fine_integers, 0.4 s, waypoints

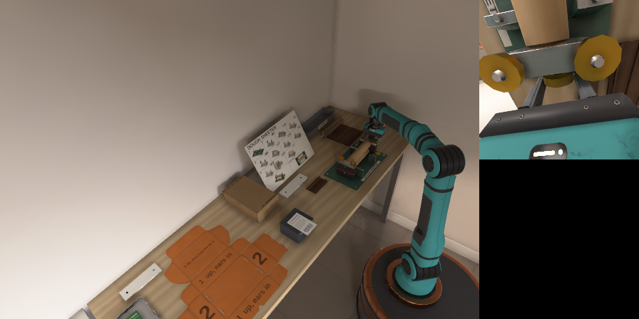R 392 -542 50, 1 5 -100, 96 -27 0, 54. Base. Camera 348 1047 1269, 39 -66 -64, -90 -41 -13
39247,-54201,5026,-24730,-18848,-646,5401,0,0,0

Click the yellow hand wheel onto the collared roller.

39722,-52989,5045,-24716,-18804,-726,4468,-11,-32,-10
